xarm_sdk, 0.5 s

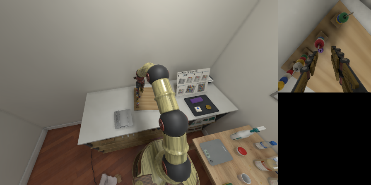R 728 35 915, 1 0 -100, 60 -80 0, 36. Base. Head -11 51. Camera 55 178 1746, 62 -12 -78, -19 -98 0
arm.set_servo_cartesian([728.1, 34.5, 914.9, 179.7, -0.6, 36.9])
arm.set_gripper_position(232)
base.move(0.0, 0.0, 0.0)
head.move(-10.9, 50.5)

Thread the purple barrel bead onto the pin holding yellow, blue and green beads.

arm.set_servo_cartesian([713.4, 41.6, 880.0, 180.1, -0.5, 18.5])
base.move(0.2, 0.0, 0.0)
